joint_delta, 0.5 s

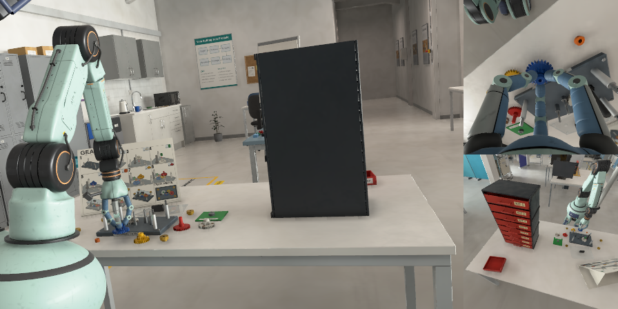R joints -31 22 132 -17 19 -4, 274 188 63, 0 0 -100, 62 79 -1, 17, tips 0 -15 146, 14 8 146, -16 8 147. Torso joints 205. Base. Camera -524 -1008 472, 75 64 -16, 63 -77 -12

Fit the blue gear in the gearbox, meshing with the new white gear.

R502506348571640227485t500506497i490494495m511494495 B500500500
